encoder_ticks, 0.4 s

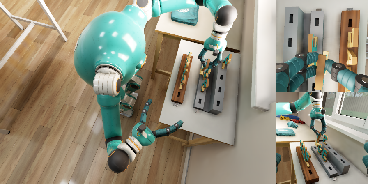R joints 37 41 65 130 -56 93 -118, 341 -301 1078, 44 89 -7, 88 -42 22, 126, tips 0 -75 146, 12 74 147, -12 74 147. L joints 118 55 -53 104 98 -94 77, 496 31 1008, 15 -28 -95, -99 0 -15, 7, tips 0 11 145, 12 -12 146, -12 -13 146. Torso joints 362. Base. Camera 293 -469 1647, -12 36 -92, 95 31 0
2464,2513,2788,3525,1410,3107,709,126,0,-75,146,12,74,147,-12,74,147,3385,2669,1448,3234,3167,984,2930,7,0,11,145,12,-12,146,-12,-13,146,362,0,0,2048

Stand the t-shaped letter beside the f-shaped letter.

2463,2509,2788,3525,1409,3109,707,126,0,-75,146,12,74,147,-12,74,147,3411,2530,1389,3215,3107,1029,3037,0,0,-5,137,12,2,141,-12,-1,141,363,0,0,2048
